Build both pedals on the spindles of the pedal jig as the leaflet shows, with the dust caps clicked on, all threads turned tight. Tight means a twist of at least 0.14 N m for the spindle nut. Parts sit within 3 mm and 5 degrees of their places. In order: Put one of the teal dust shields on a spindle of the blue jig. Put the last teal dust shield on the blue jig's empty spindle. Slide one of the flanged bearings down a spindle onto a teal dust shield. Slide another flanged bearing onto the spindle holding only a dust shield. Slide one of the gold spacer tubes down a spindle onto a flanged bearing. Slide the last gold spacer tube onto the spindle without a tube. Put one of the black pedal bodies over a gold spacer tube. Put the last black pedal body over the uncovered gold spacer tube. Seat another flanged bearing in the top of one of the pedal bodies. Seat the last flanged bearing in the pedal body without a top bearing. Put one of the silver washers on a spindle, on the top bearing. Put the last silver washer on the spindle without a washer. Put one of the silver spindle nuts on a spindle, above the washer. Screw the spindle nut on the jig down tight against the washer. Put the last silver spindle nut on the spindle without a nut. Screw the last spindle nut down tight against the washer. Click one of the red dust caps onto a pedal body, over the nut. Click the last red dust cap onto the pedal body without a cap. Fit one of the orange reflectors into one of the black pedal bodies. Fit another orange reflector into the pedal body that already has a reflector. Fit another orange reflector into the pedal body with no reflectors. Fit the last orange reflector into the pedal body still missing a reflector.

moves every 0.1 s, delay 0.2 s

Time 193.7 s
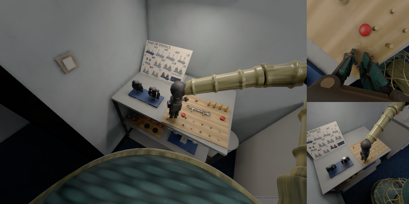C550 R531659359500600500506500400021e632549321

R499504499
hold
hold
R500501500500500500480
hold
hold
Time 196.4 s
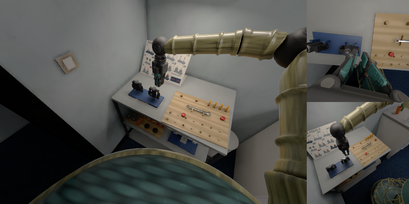C550 R506616398500600499579499439014e605537335

R494505510500493500500
R494512509
R495514506
R498512502
R501507499
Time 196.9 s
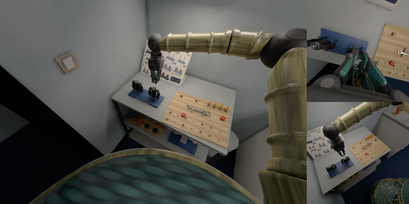C550 R502619403500600499586500450014e600539338

R501502499
hold
hold
hold
hold
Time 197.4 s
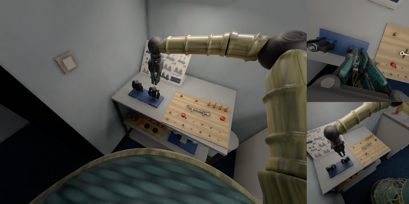C550 R502621403500600500586500449014e600541339

hold
R499504500
R499509500
R500512500
R500512500
R499509500
R499506500
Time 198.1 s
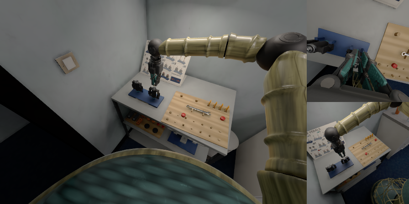C550 R502624403500600500586500449014e600543339

hold
hold
R500503500
R500504500
hold
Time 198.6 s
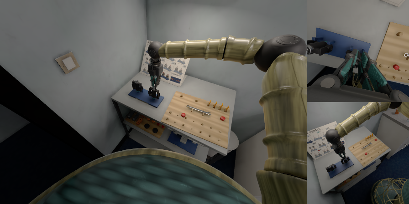C550 R502627404500600500586500449014e599544340

R500500499500501500500
R501500499500508500500e502503500
R502500498500515500500
R502500497500518500500
R502500497500519500500
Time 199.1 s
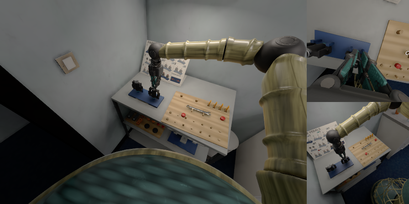C550 R502628403500600500582500442014e600545340

R502500497500519500500
R502500497500519500500
R501500497500519500500
R501500497501519500500
R501500496501519500500
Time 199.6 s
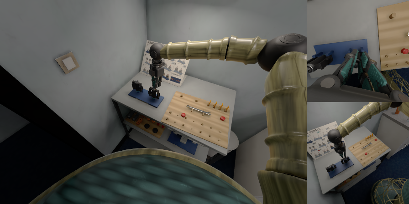C550 R504628402500600500556500417014e601543339

R501500497500518500500
R500500498500511500500
hold
hold
R499500500500500500510
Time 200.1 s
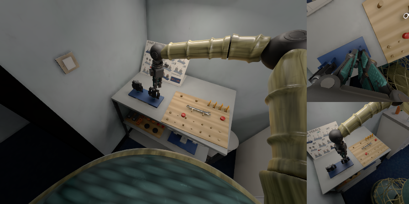C550 R504628401500600500530500405014e601540338

R499500500500500500508
hold
hold
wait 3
R495500498
R490501496500499500500
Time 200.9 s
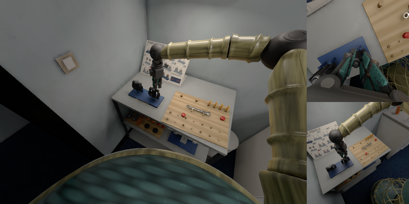C550 R504629401500600500530500405022e601540338

R488501496500494500500
R489501497500487500500
R494500498500475500500
R498500499499464500500
R500500499499459500500
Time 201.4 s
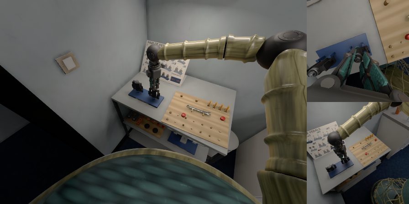C550 R499629399500600500544500410022e599541339

R500501500500458500500
R500500500500458500500
R500500499500461500500
R500500500500476500500
hold
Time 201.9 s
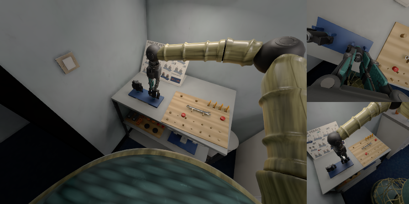C550 R499629399500600500595500467022e600545340

hold
hold
R500500500500500500478
hold
hold
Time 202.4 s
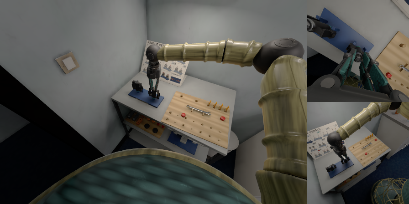C550 R499629399500600500598500481017e600547340

hold
R500499500500508500500
R500499500500521500500
R500499500500533500500
R500499500500543500500
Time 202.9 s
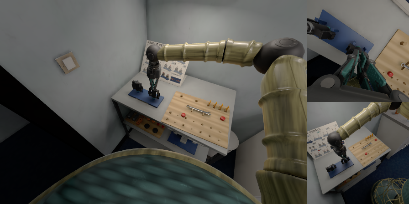C550 R499629399500600500596500472008e600546340

R500499500500548499500
R500499500501549499500
R500499499501550499500
R500499499501550499500e496490499
R500499500501550499500
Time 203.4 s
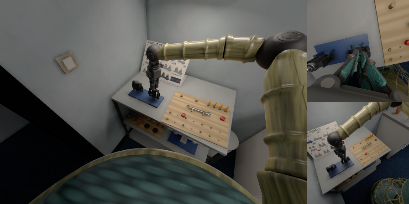C550 R499629399500600500542500409008e598541339

R500499500500551499500
R500499500500552499500
R500499499501552499500
R500499499501552499500
R500499499501552499500
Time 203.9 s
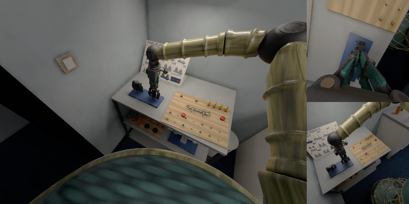C550 R499629399500600500448499415008e596535339

R500499499500552499500
R500499499500553499500
R500499499501553499500
R500499499500552499500
R500499499500552499500
